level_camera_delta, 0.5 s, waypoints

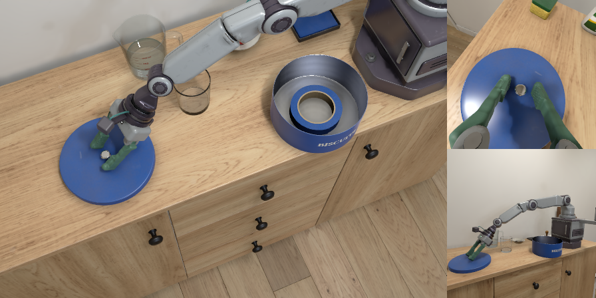R -250 1032 479, -59 73 -35, -51 0 86, 40. Camera 1871, 0 90 43, 100 1 0

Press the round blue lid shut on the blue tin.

R500500500500500500460
